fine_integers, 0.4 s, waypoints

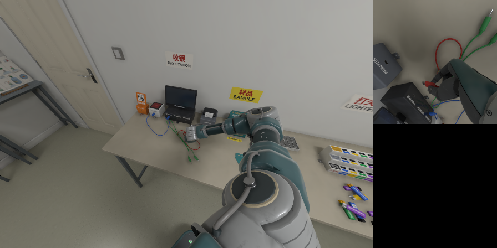R 522 -475 894, 80 -53 -30, -28 12 -95, 0, tips 18 36 124, 16 55 126, 6 45 63, -10 42 56, -22 42 51. Base. Head -42 45. Camera 113 -61 1548, 52 -48 -71, -68 -74 0
52181,-47469,89430,-10771,18894,-14240,0,1756,3626,12423,1616,5460,12555,609,4501,6314,-979,4246,5611,-2183,4173,5127,0,0,0,-7415,7832

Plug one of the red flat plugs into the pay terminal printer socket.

58994,-45781,87660,-9807,16026,-14692,52,1947,5803,11541,2063,3304,11554,605,4504,6307,-987,4265,5584,-2130,4140,5215,-74,6,1,-7508,7832
